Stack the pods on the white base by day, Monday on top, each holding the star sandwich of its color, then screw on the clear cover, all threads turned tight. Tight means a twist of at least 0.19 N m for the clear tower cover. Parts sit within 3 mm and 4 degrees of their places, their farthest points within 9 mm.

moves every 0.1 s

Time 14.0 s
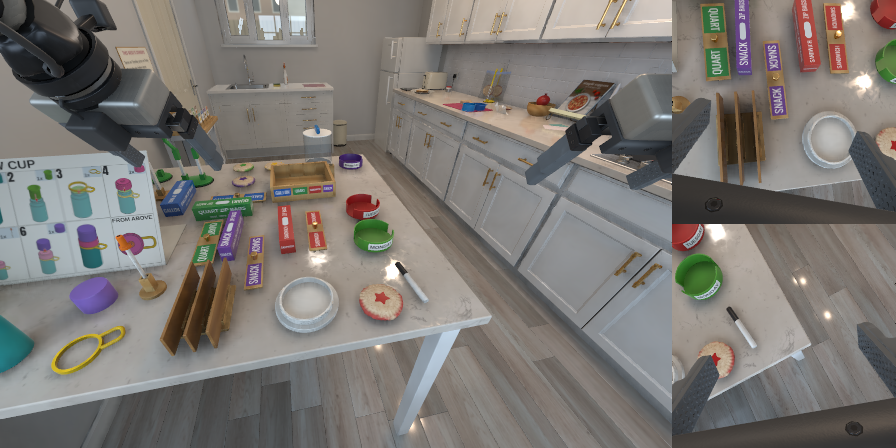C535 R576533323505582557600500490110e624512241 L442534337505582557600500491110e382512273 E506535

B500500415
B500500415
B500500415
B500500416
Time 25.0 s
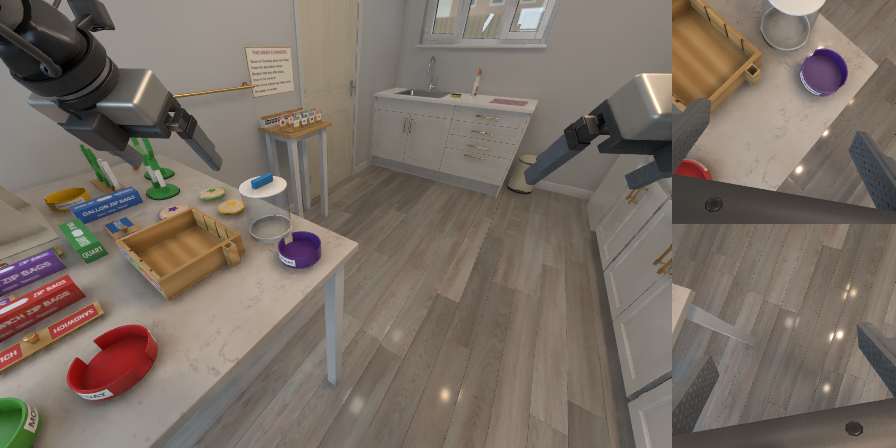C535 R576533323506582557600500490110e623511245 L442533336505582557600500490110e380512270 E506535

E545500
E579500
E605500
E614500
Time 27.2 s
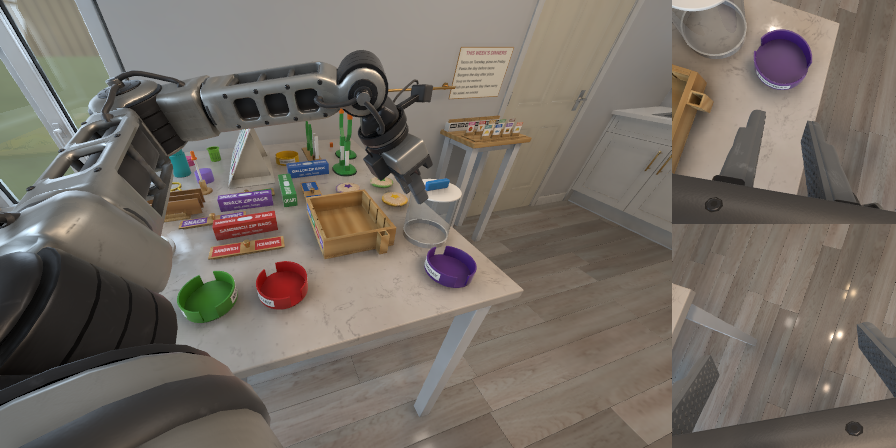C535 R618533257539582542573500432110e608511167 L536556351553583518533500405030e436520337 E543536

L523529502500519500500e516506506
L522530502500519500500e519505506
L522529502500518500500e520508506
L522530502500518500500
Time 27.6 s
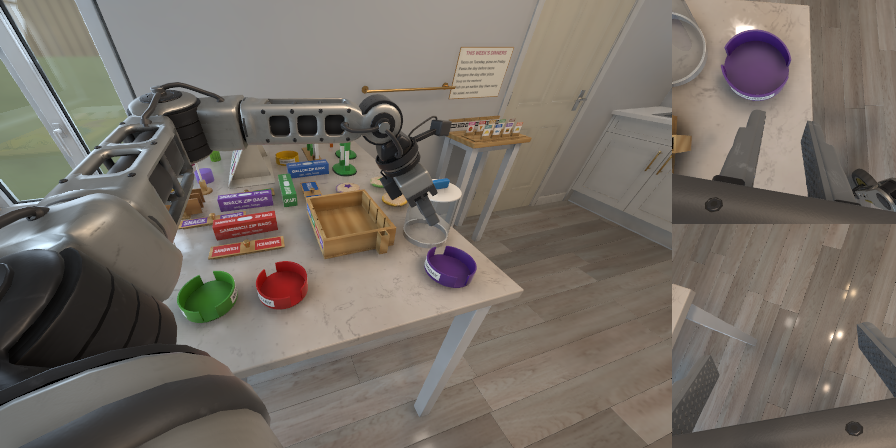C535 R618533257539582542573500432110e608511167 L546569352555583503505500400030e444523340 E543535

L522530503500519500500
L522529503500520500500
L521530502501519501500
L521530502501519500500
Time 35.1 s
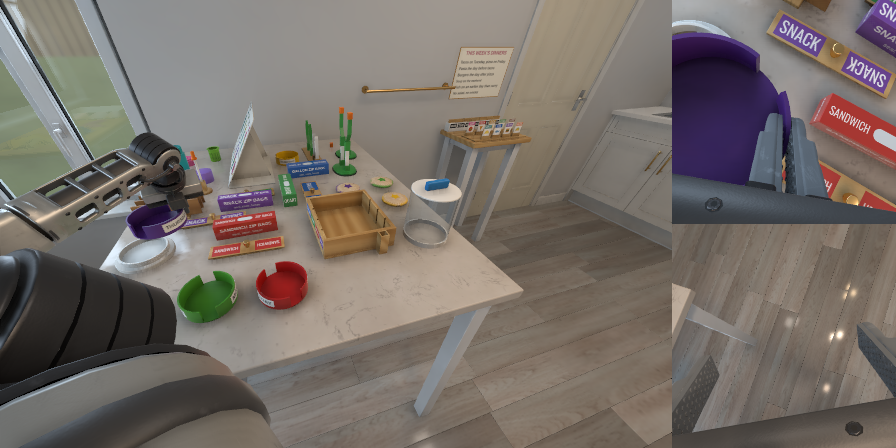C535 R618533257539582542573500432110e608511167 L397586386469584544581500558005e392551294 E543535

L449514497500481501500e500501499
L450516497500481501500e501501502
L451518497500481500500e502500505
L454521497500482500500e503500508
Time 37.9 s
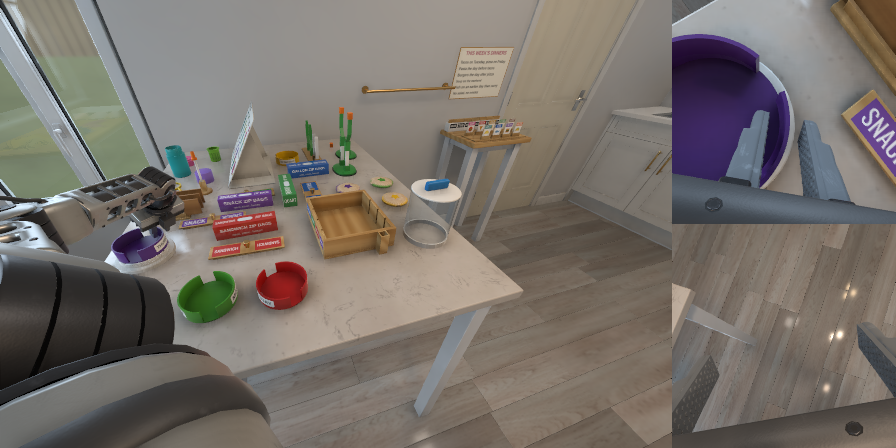C535 R618534257539582542573500432110e608511167 L371608394454584528552500586025e399548308 E543536

L500467500499500499500
L501457500498500497500
L501456499498500496540e499495501
L501464499498500497540e501497503
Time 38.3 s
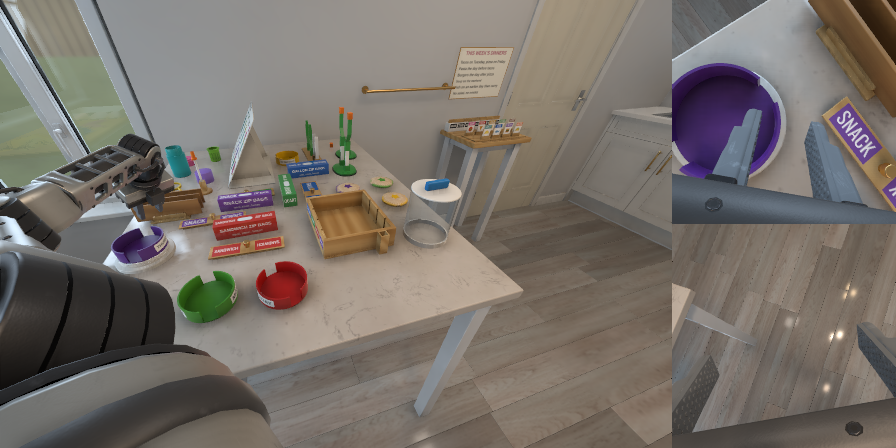C535 R618533257539582542573500432110e608511167 L371590394458587526552500585051e398545308 E543536

L500477500498500498540e503499504
L500490500499500499540e501498502
L500498500500500500534
hold
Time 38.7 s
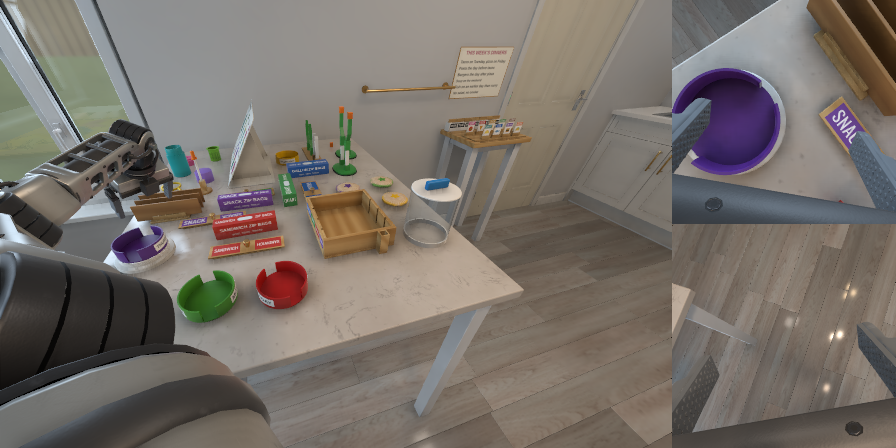C535 R618533257539582542573500432110e608511167 L371586394459588525552500585110e398545308 E543536

hold
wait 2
B502500498
B508500491
B518500481
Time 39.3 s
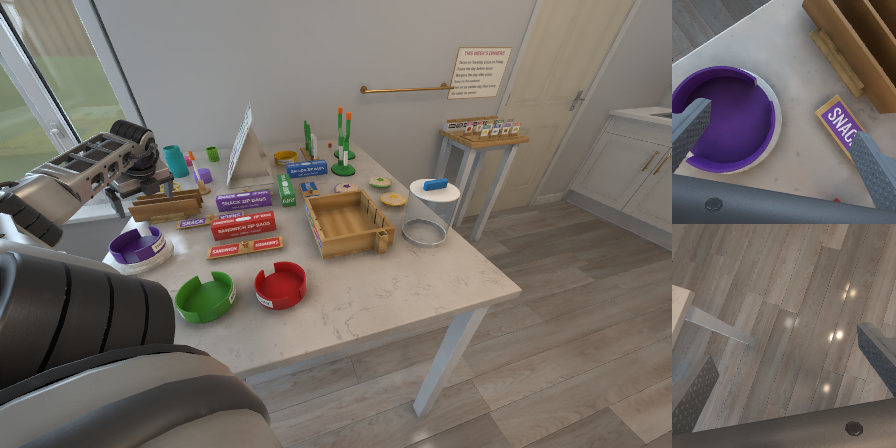C535 R618533257539582542573500432110e608511167 L371586394459587525552500585110e399545310 E543535

B529499471
R502501501 L502500502 B538499462
R502501500 L502500502 B546498454
L502500501 B553498447
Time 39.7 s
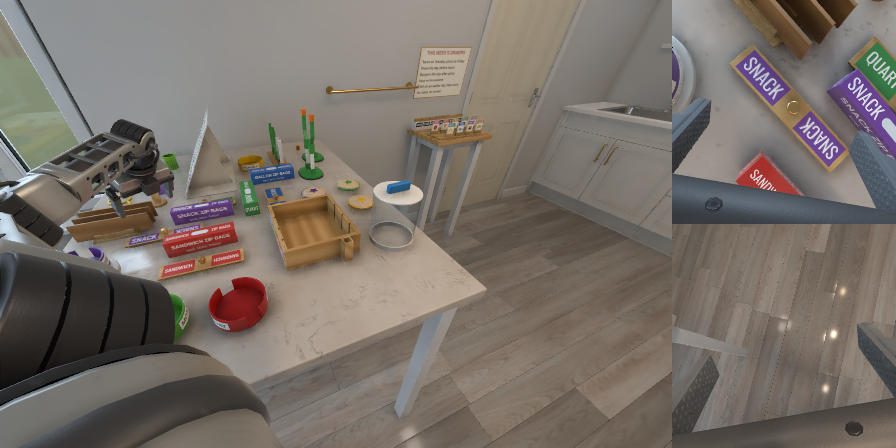C535 R618533257539582542573500432110e608511167 L371586394459588525552500585110e399544309 E543535

B558497441
B563496436
L501500500 B567495432
R501501499 B569495430
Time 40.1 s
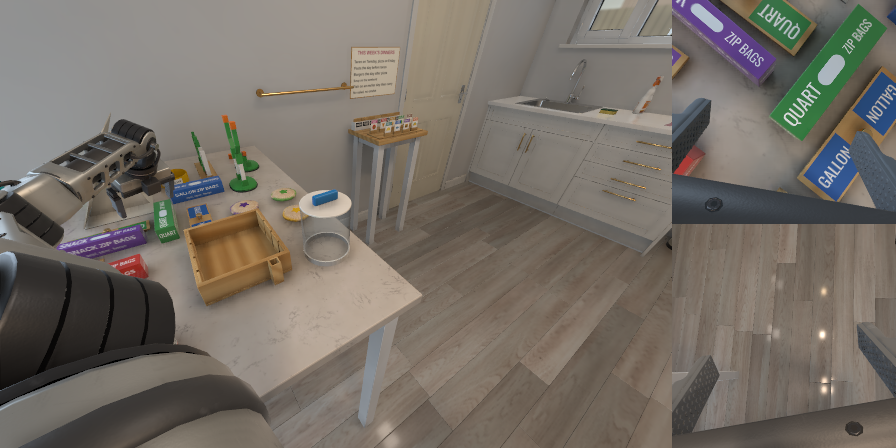C535 R618533257539582542573500432110e608511167 L372586394459588525552500585110e399544309 E543535

B569496429
B568496430
B566496433
B562496437
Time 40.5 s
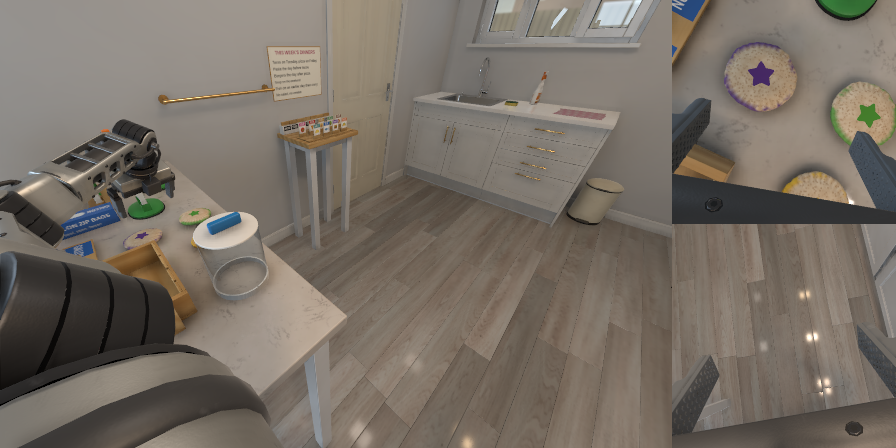C535 R618533257539582542573500432110e608512166 L372586394459588525552500585110e398544309 E543536

B558496441
L499499499 B552497447
B544498455
R499499500 B536499463
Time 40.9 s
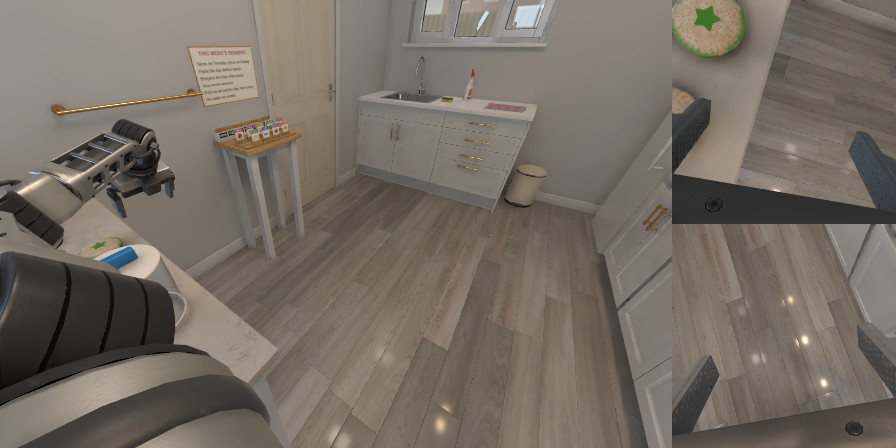C535 R618533257539582542573500432110e607511166 L371586394458587525552500585110e398544308 E543536

L498500498 B527499472
B518500482
L498500499 B508500492
R498499500 L497500499
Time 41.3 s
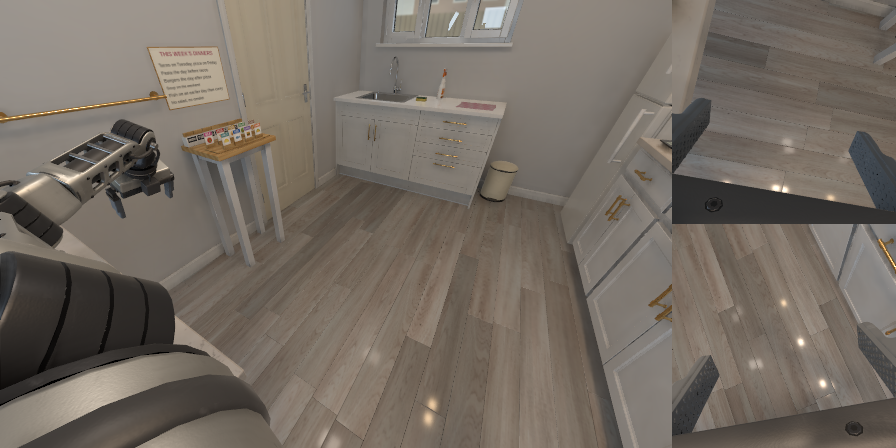C535 R618533257539582542573500432110e607511166 L371586394458587525552500585110e398544308 E543536

hold
R500500500 L500500499
hold
hold
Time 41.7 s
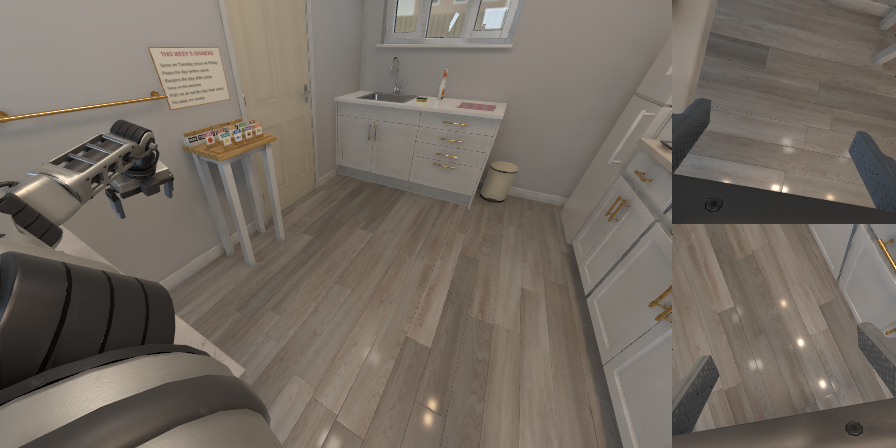C535 R618533257539582542573500432110e608511167 L371586394459587525552500585110e398545308 E543536

hold
hold
B501500501
B504500504
B508500508
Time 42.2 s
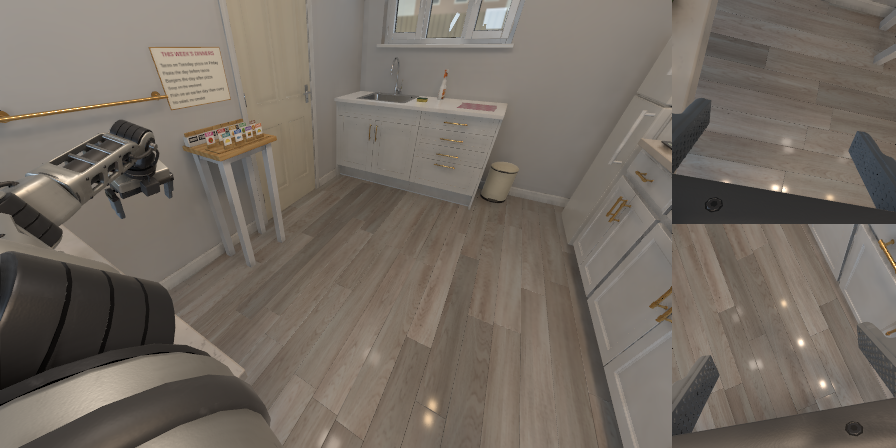C535 R618533257539582542573500432110e608511167 L371586394459587525552500585110e398545309 E543535

B513500512
B516500516
B520500520
R500500501 L499500500 B523501523
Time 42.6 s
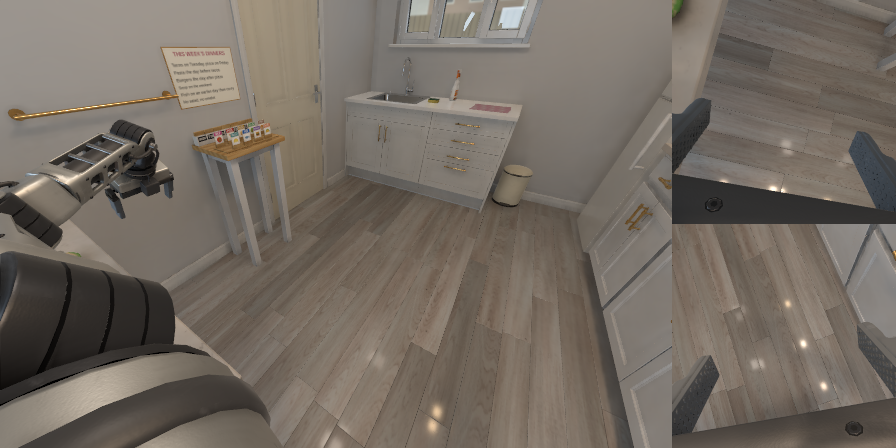C535 R618533257539582542573500432110e608511167 L371586394459587525552500585110e398545308 E543535

B527501526
B530501530
B534501534
L500500499 B537501537
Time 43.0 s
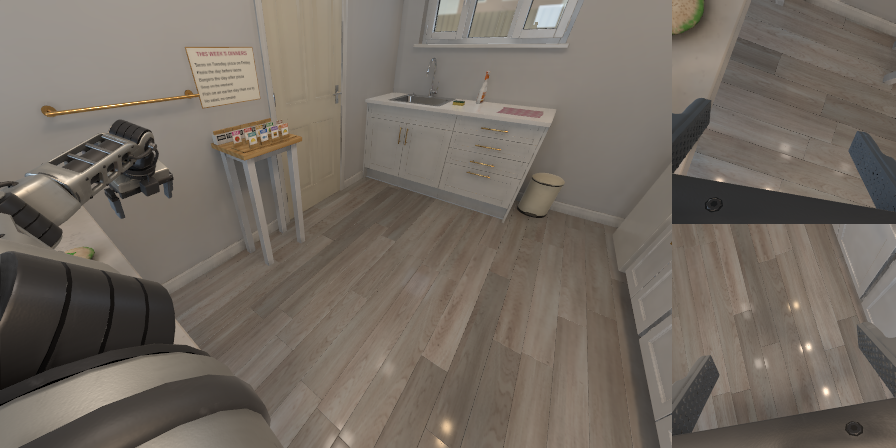C535 R618533258539582542573500432110e610511170 L371586394459587525552500585110e398545309 E543535

B541501540
B544502543
R500500501 B547502546
B549502549
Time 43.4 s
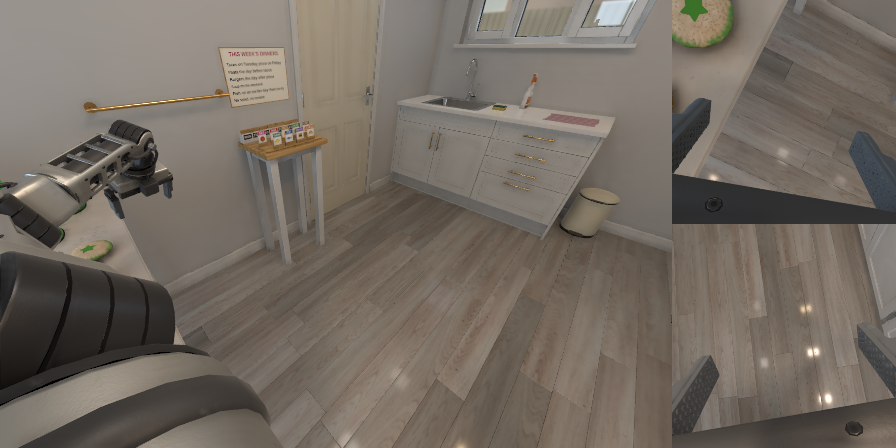C535 R618533258539582542573500432110e611511171 L371586394459587525552500585110e398545308 E543535

B552502552
B555503555
B558503557
L499501501 B561504559
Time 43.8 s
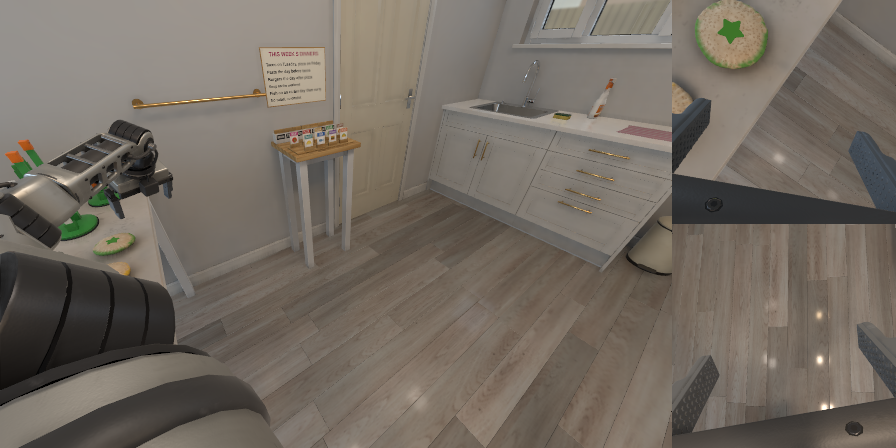C535 R618533258539582542573500432110e611511172 L371586394459587525552500585110e398545309 E543535

B563504562
B565504564
B566504566
L500500499 B568504568
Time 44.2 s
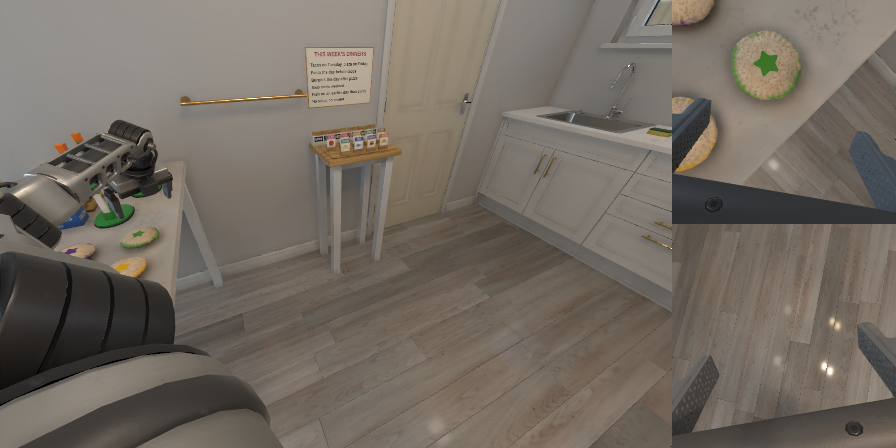C535 R618533258539582542573500432110e608511167 L370586394459587525552500585110e398545308 E543535

B570504569
L499501500 B572504571
R500500501 B573505572
B574505573
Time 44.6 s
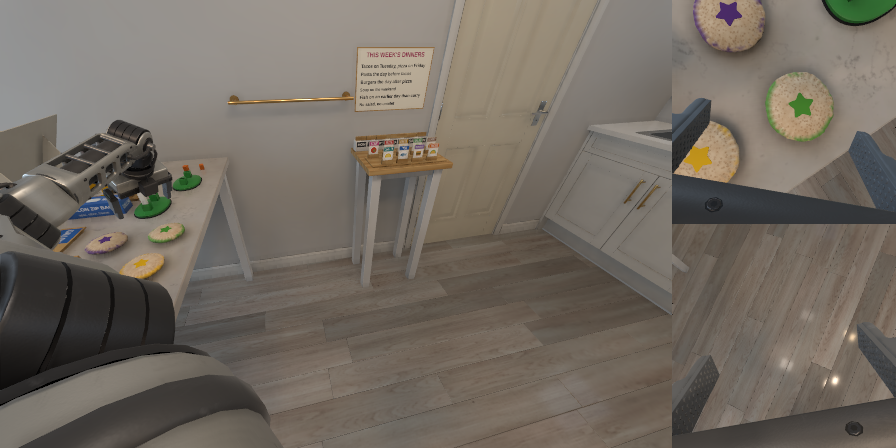C535 R618533258539582542573500432110e612511174 L370586393459587525552500585110e398545308 E543535

B575505574
B576505575
B577506576
B577506576
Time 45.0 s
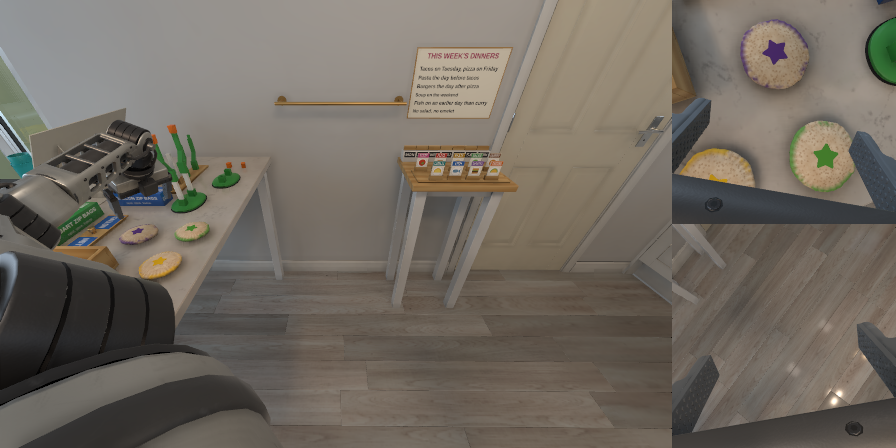C535 R618533258539582542573500432110e608511168 L370586394459587525552500585110e398545308 E543535

R499500501 B577506576
B577505576
B577505576
B576505576
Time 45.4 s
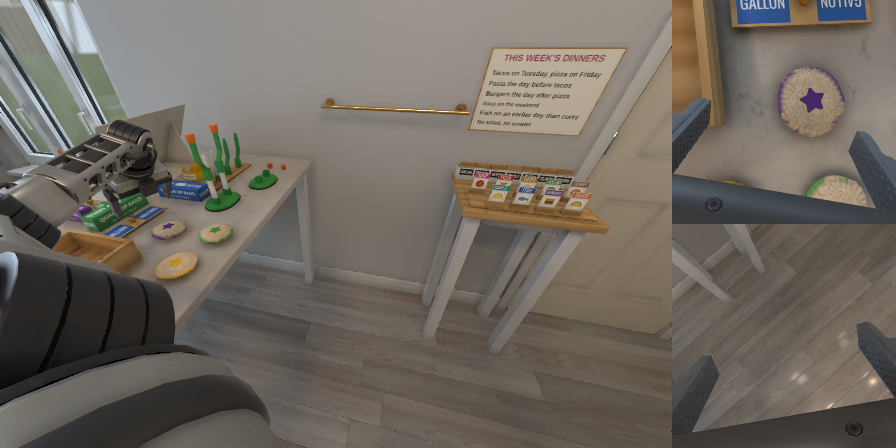C535 R618533258539582542573500432110e612511174 L370586393459588525552500585110e398545308 E543535

B576505575
B575505575
B574505574
B573505573
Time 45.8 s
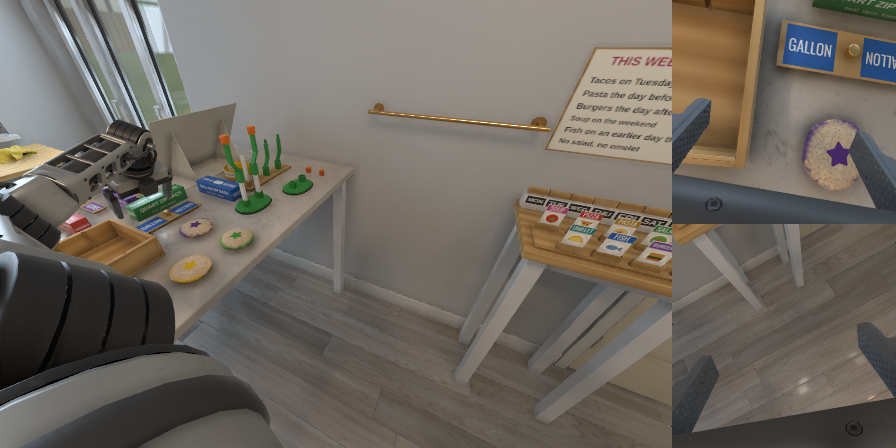C535 R618533258539582542573500432110e608511167 L370586393459587525552500585110e398545308 E543535

B572505571
B571505570
B569505568
B567504566
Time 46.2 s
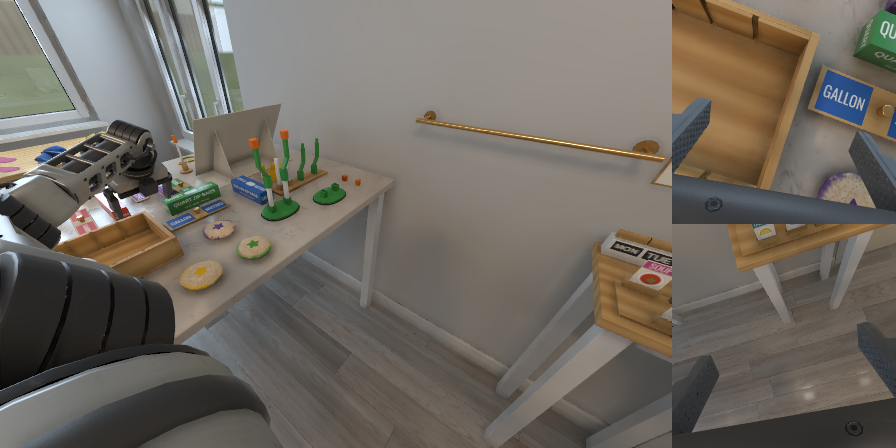C535 R618533258539582542573500432110e608511167 L370586393459588525552500585110e398545308 E543535

B565504564
L500500500 B563503563
B561503561
B559503558
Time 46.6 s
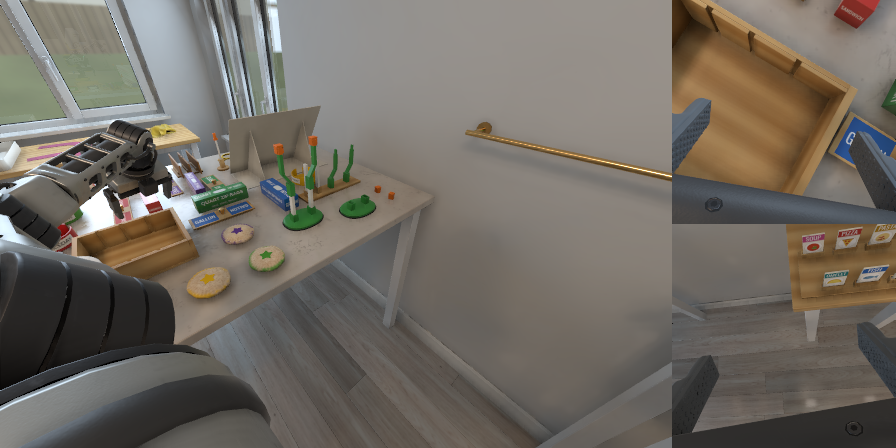C535 R618533258539582542573500432110e608511167 L370586393459588525552500585110e398545308 E543536

B556503555
B553503553
L500500500 B551502550
B548502547
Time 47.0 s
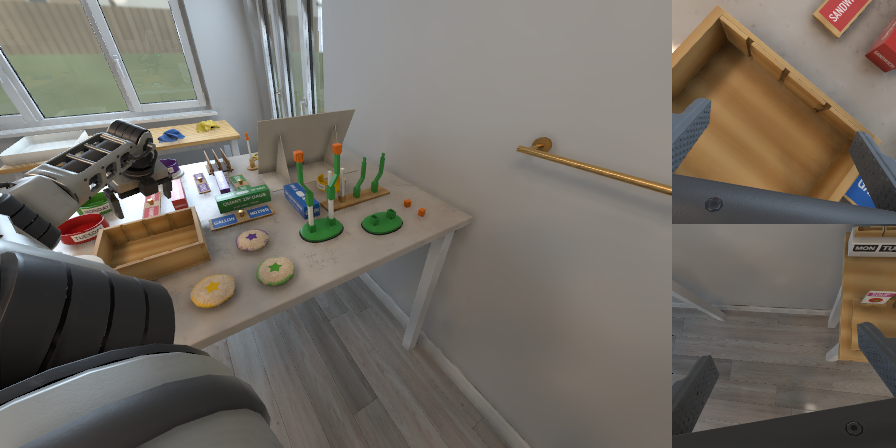C535 R618533258539582542573500432110e611511171 L370586394459588525552500585110e398545308 E543536

R500500499 B545502544
B541502541
B538501538
L500500500 B535501535
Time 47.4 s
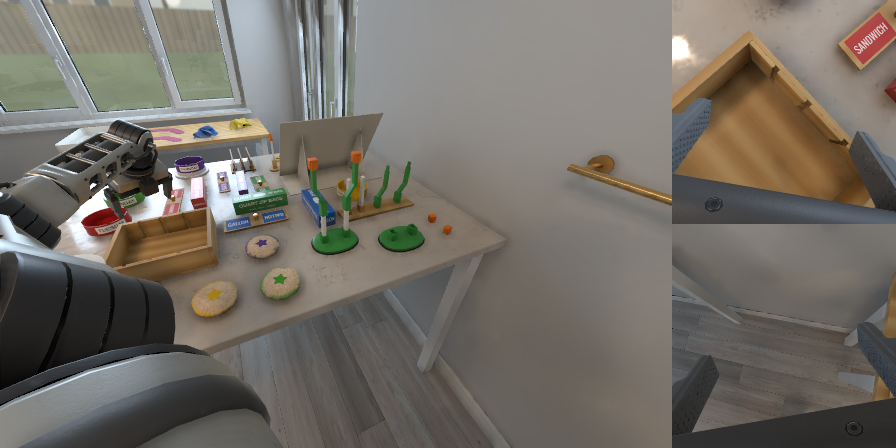C535 R618533258539582542573500432110e610511170 L371586394459588525552500585110e398545308 E543536

B532501531
B528501527
B524500524
L500500500 B520500521
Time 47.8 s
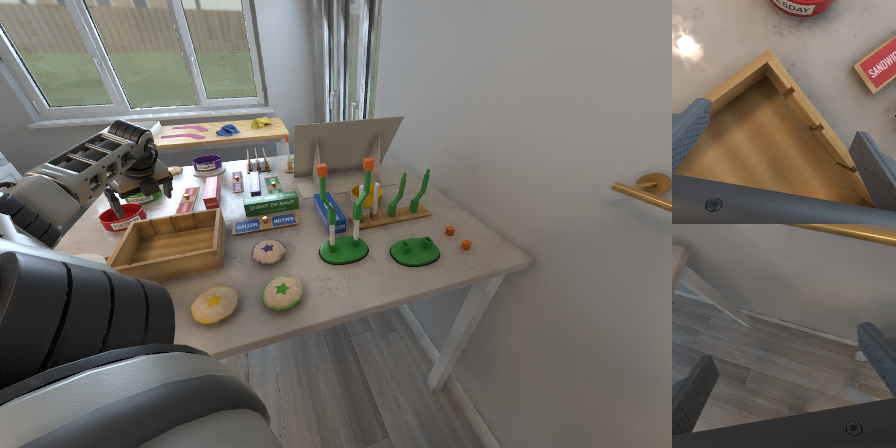C535 R618533258539582542573500432110e608511167 L371586394459588525552500585110e398545308 E543536

B517500517
R500500499 L501500501 B513500513
B510500509
B506500506
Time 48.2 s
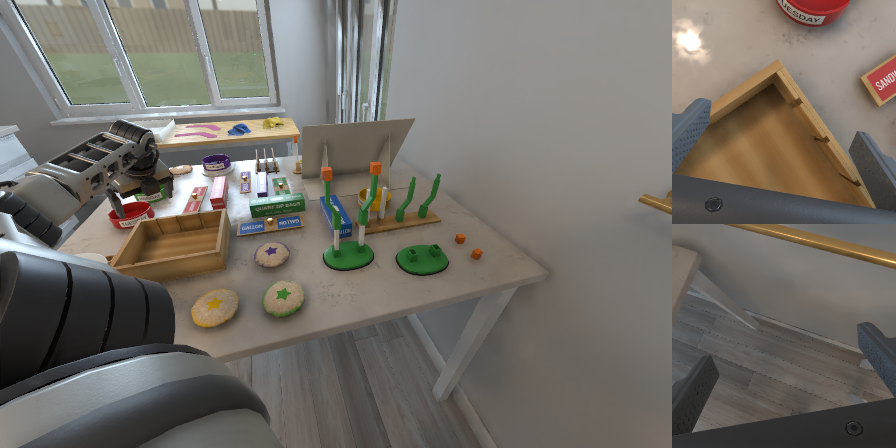C535 R618533257539582542573500432110e608511167 L371586394459587525552500585110e398544308 E543536

hold
hold
hold
hold
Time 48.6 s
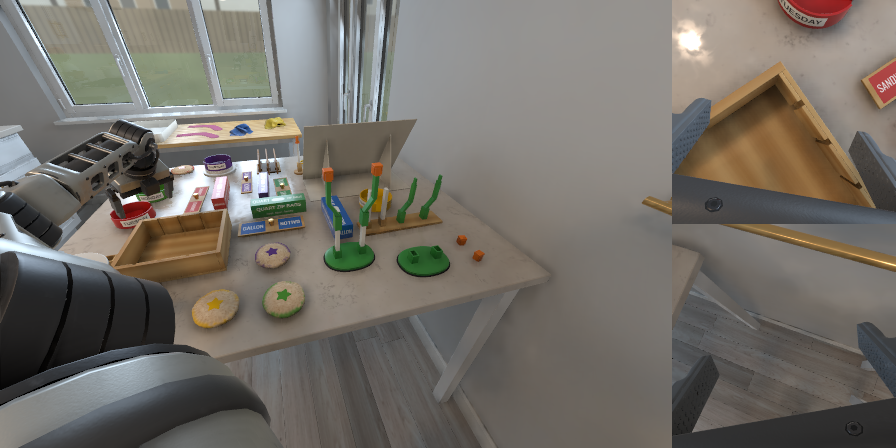C535 R618533257539582542573500432110e608511167 L371586394459587525552500585110e398544308 E543535

hold
hold
B501500505
B504500513
B507500522
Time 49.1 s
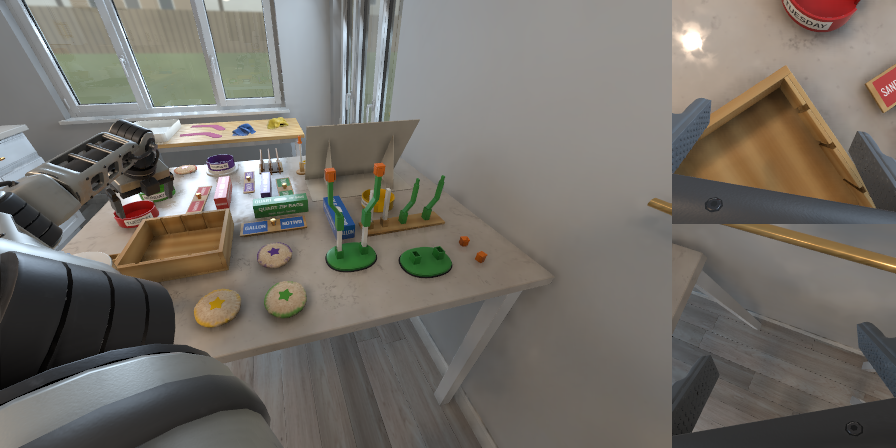C535 R618533257539582542573500432110e608511167 L371586394459587525552500585110e398544309 E543535

L499501500 B510500530
R500500501 B512501539
L499500499 B514501546
B517501553
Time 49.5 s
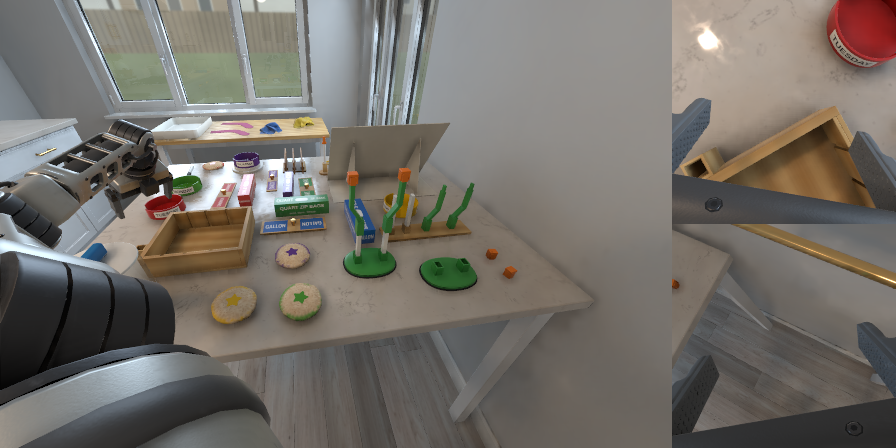C535 R618533258539582542573500432110e608511167 L371586394459587525552500585110e398545308 E543535

R500500501 B519501560
L500500500 B520501566
B522501571
R499500500 B523501575
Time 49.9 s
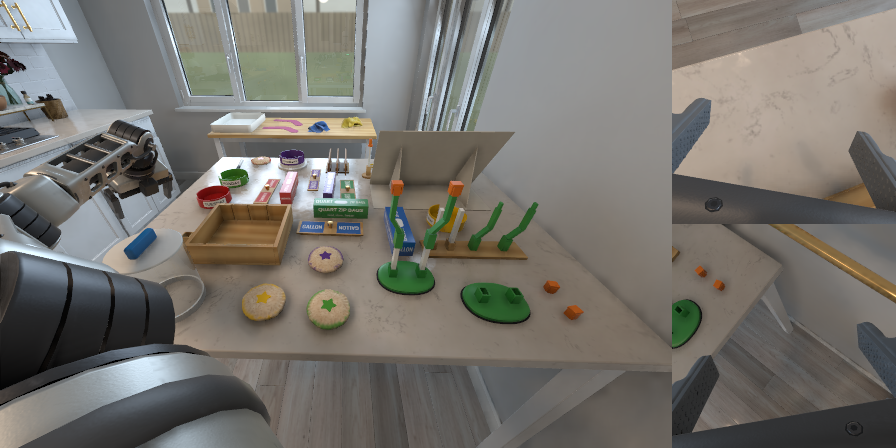C535 R618533258539582542573500432110e608511167 L371586394459588525552500585110e398545308 E543536

L499500500 B524502578
R500500501 B525502580
B526502582
B526502583
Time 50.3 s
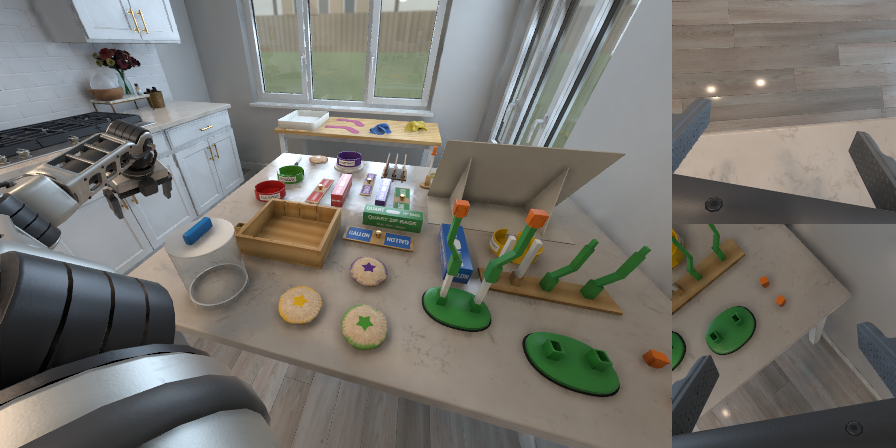C535 R618533258539582542573500432110e611511172 L370586394459588525552500585110e396545306 E543535

B526502583
B525502582
B524502580
B523502577
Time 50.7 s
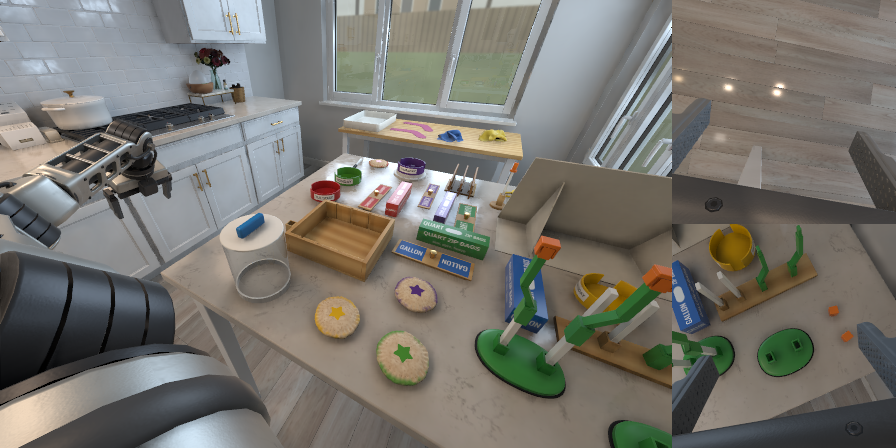C535 R618533258539582542573500432110e610511172 L370586394459588525552500585110e396545306 E543536

B523501572
B521501567
L501500500 B519501562
B517501556
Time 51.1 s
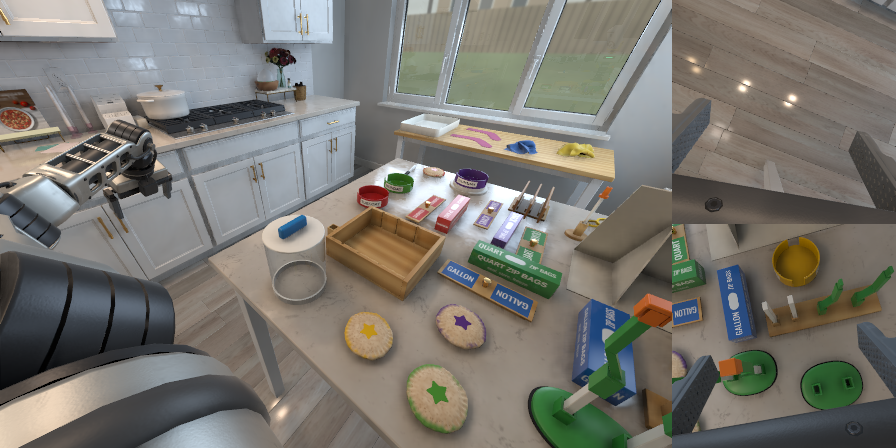C535 R618533258539582542573500432110e608511167 L370586394459588525552500585110e398545308 E543536

R499500499 B516501549
L501500500 B513501542
B510500534
R500499499 L500500500 B508500526
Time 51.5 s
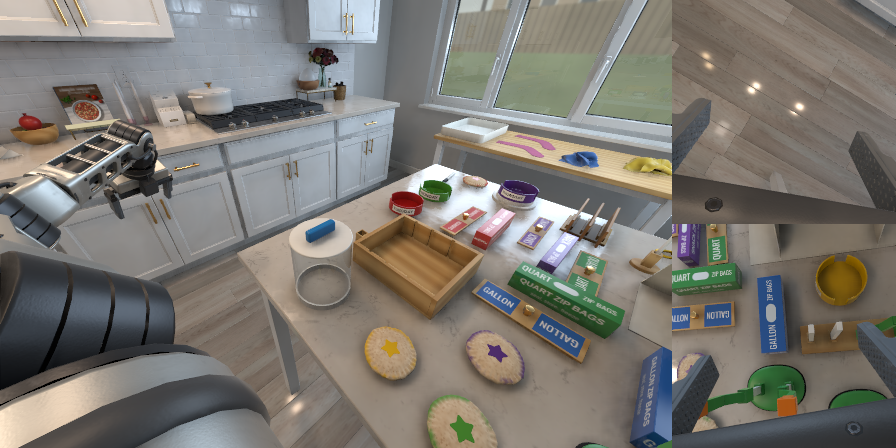C535 R617533258539582542573500432110e609511169 L371586394459588525552500585110e397545307 E543536

L500499500 B506500517
R501500499 L502499502 B503500508
hold
hold
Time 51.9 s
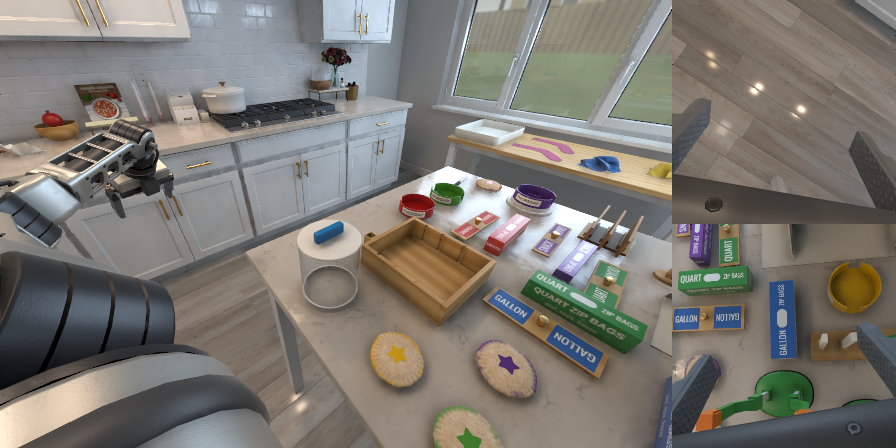C535 R618533257539582542573500432110e608511167 L371586394459588525552500585110e398544308 E543536

hold
hold
R508512502499501501460 L515500502499504499500
R517524504499501501460 L532500504499508498500
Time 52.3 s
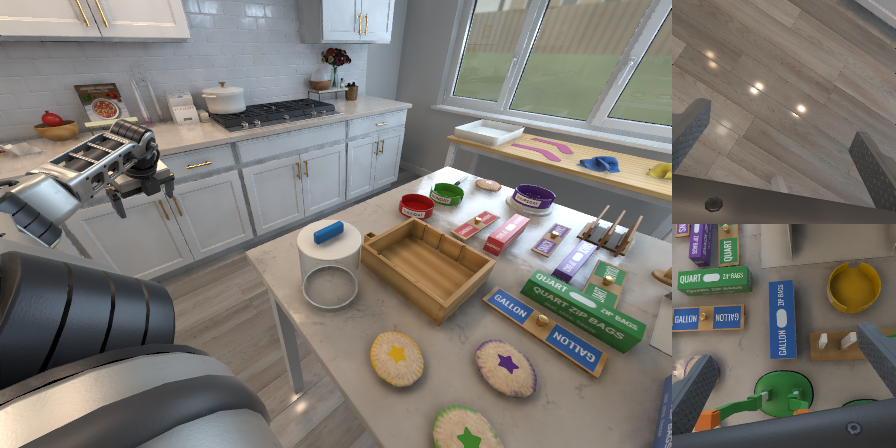C535 R619535258539582541573500431106e608512167 L373586394460588526554500584110e398544308 E543536

R525535507498502502460 L546499507499511498500
R529540508497502502460 L553500508498513498500
R530543509497503503464 L556500508498514498500e505498508
R530543508498503503500 L556500507498514497500
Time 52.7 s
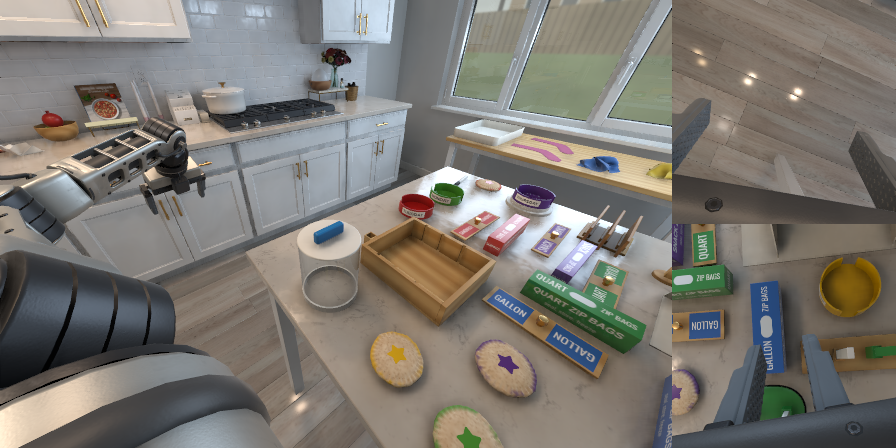C535 R630551261537585537571500429030e610517170 L395586397467589530568500573110e399543310 E543536

R530543508498502502500 L556500507498514497500
R531542508498502502500e505507513 L556500507497514498500
R531543509498503502500e505505515 L556500507497513498500
R530542509498503502500 L556500507497513498500
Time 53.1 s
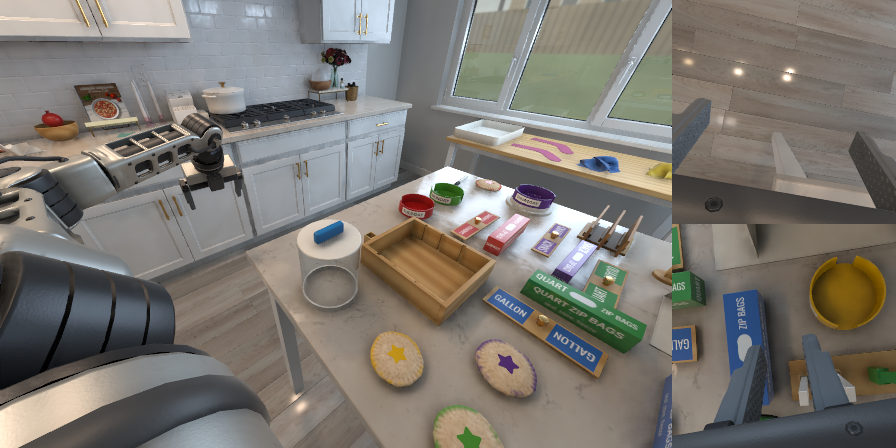C535 R644570265535588533568500426030e613520175 L419586401476591533582500558110e403538316 E543536

R530542508498502502500 L556500507497514498500
R530543508498502503500 L556500507497514498500
R530543509498503503500 L556499505497514498500
R529541509498503502500 L556499503497514498500
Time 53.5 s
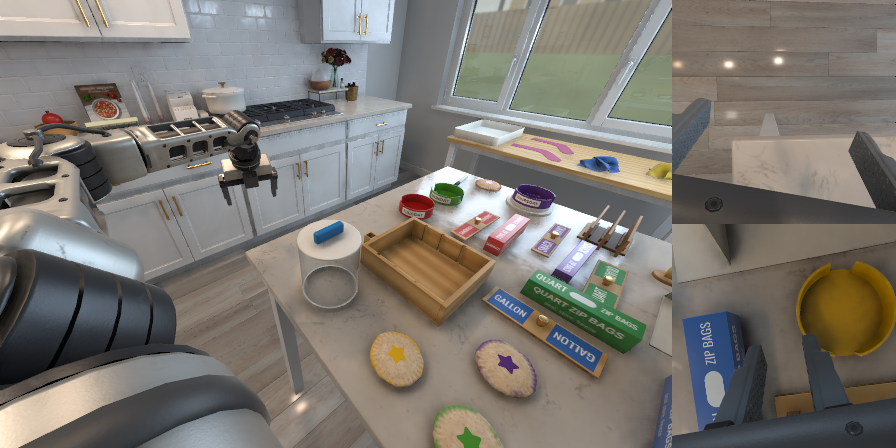C535 R657588268533590528565500424030e615526186 L443586403485593532592501540110e412531325 E543535

R525534508499502502500 L556500501497514498500
R519525506499501501500 L556500498497514498500
R510513503 L556499495497514499500
R503503501500501500500 L556499492497514499500
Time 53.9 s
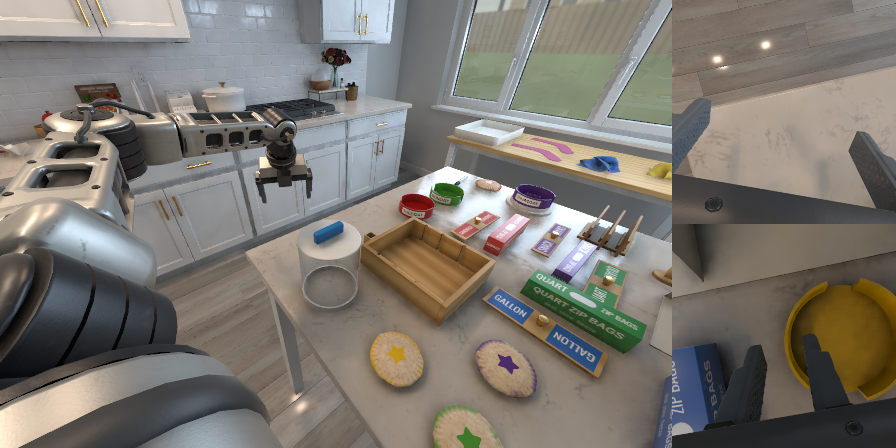C535 R665600271532591526564500423030e616531194 L467586403494595530598500520110e423526332 E543536

R500499500 L555499488497514499500
L554499485497514499500
L552500482497514500500
L551500479497514500500e527490508
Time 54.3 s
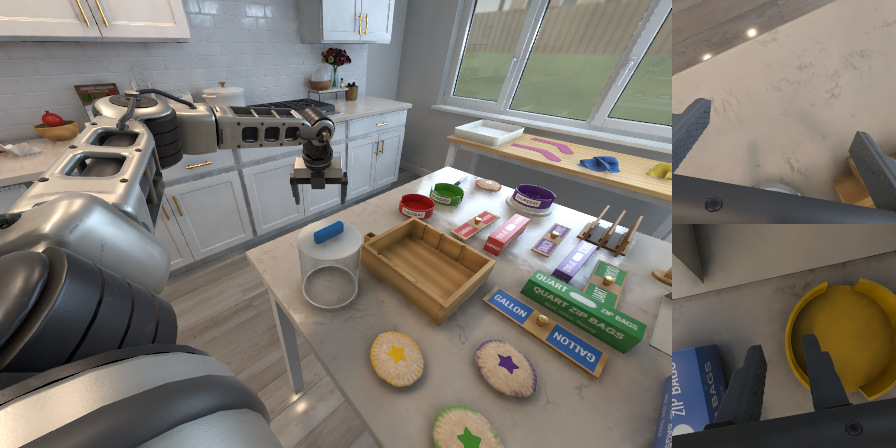C535 R665600271532591526563500422030e616531194 L488586398499596527600500502110e435523337 E543536

L550499475497513500500
L549499473497513500500
L546500469496514500500
L544500467496514500500
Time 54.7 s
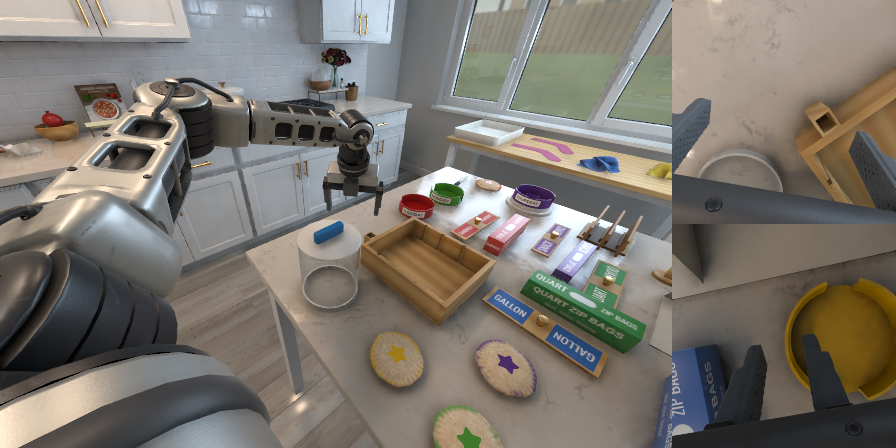C535 R665600271532591526563500422030e616531194 L509585387504597522598500482110e446520340 E543535

L542500464497514501500
L541499462497514501500
L539499460497514501500e526492500
L536500458497514501500
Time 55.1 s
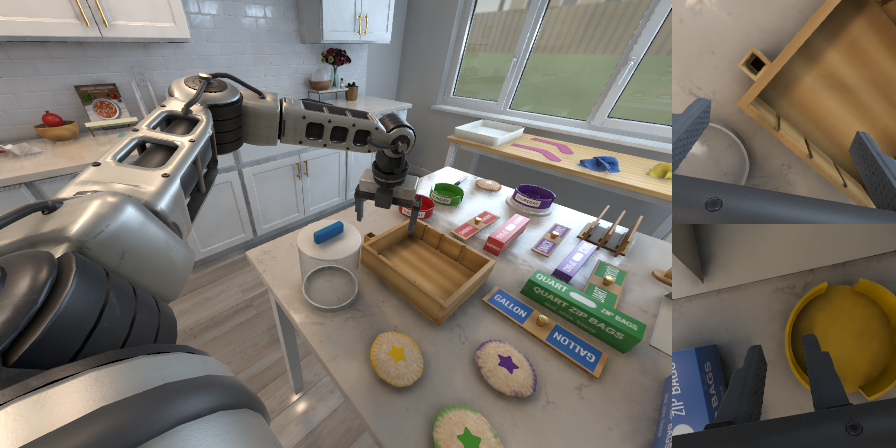C535 R665600271532591526563500422030e616531194 L529585369507599516591500459110e457518341 E543535

L534500456497514501500
L533500455497513501500
L533500455497513502500
L532501455497514502500
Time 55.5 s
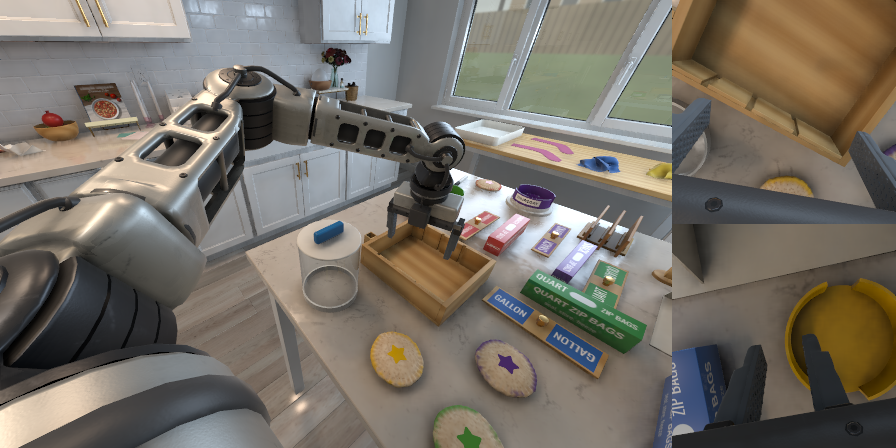C535 R665600271532591526563500422030e616531194 L544585349507599510581500442110e469516340 E543536

L532503455497514502500
L531505455498514502500
L531507455498514502500e538499488
L532508455497514502500e538502486
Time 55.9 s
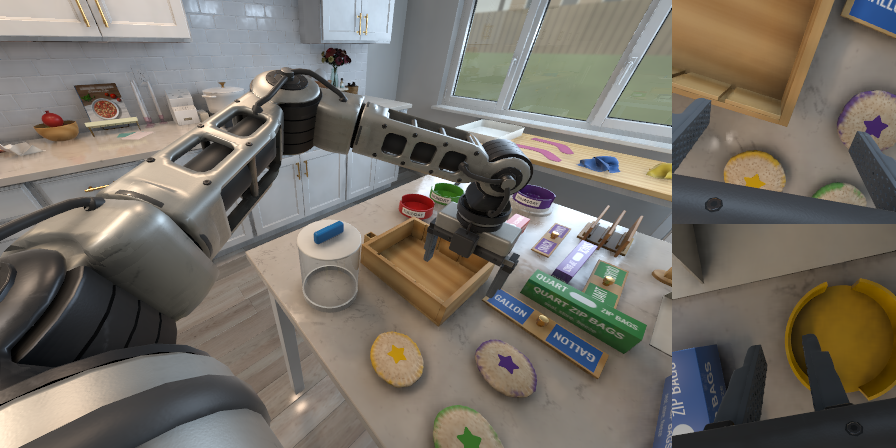C535 R665600271532591526563500422030e616531194 L557587330505600506567501426110e485517336 E543536

L531511456498513502500
L529516457498513502500
L527524461498514502500
L524531466498514502500
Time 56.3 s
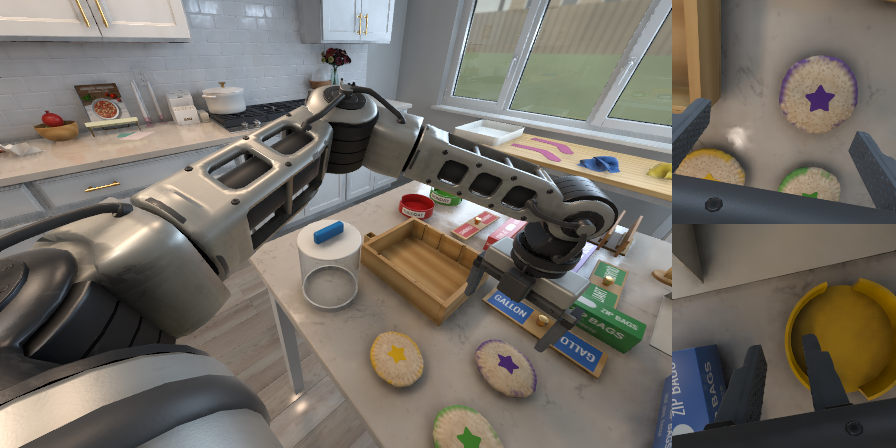C535 R665600271532591526563500422030e616531194 L569593314503600502553500415110e501521329 E543536

L516532477499511502500
L508528489499508502500
L503517496
L500506499500502500500
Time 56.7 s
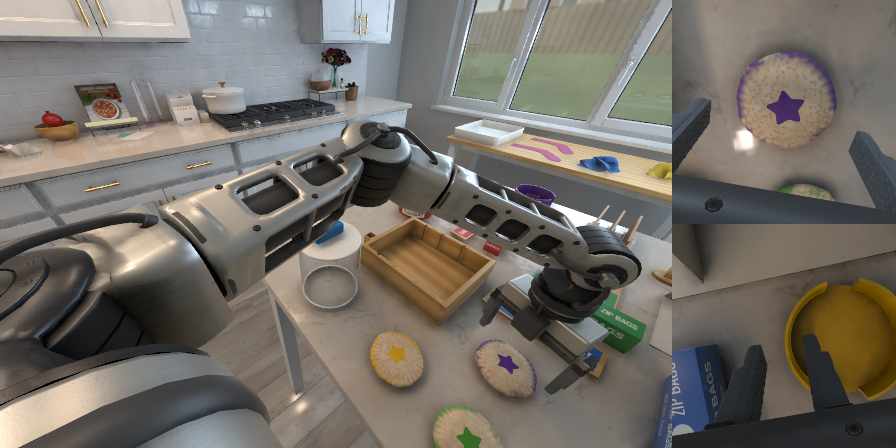C535 R665600271532591526563500422030e616531194 L575606305499600500539500408110e509529324 E543535

L500500500
hold
L500501501
L499510500500499499500
